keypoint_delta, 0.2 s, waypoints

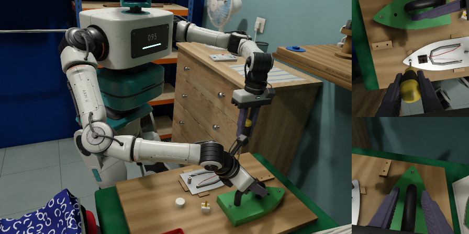R 301 587 631, 69 66 30, 40 0 -92, 45. L 276 490 789, 0 100 0, -92 0 -38, 29. Base. Camera 1395, 3 49 87, 100 -7 0

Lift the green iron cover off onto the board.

R500501500499500499499500499 L500504500527499512474499489 B500500500
